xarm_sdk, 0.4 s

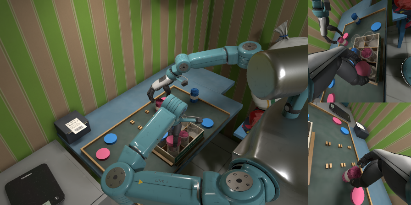R 636 -103 95, 0 0 -100, 71 71 0, 52, tips 15 13 124, 21 81 126, 4 80 125. L 409 62 116, -17 18 -97, -68 69 25, 52, tips 15 -13 124, 21 -80 125, 4 -80 125. Base. Camera 35 558 824, 53 -55 -64, -73 -68 -2
right.set_servo_cartesian([636.1, -103.4, 95.4, -180.0, 0.2, 134.9])
right.set_gripper_position(461)
right.move_thumb(15.5, 13.4, 124.3)
right.move_index(21.2, 80.8, 125.9)
right.move_middle(4.3, 80.3, 125.5)
left.set_servo_cartesian([408.8, 61.7, 115.5, 165.7, 0.2, -135.4])
left.set_gripper_position(456)
left.move_thumb(14.5, -13.4, 124.2)
left.move_index(21.1, -79.6, 125.2)
left.move_middle(4.3, -80.2, 125.1)
base.move(0.0, 0.0, 0.0)

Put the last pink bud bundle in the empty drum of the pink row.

right.set_servo_cartesian([636.0, -103.2, 92.4, -180.0, 0.3, 134.9])
right.set_gripper_position(462)
right.move_thumb(15.6, 13.3, 124.3)
right.move_index(21.1, 81.1, 125.9)
right.move_middle(4.3, 80.8, 125.4)
left.set_servo_cartesian([404.1, 67.0, 110.2, 176.5, 0.0, -135.1])
left.set_gripper_position(325)
left.move_thumb(15.1, -27.3, 122.3)
left.move_index(21.3, -70.6, 124.3)
left.move_middle(4.3, -75.8, 124.4)
base.move(0.1, 0.2, 0.0)
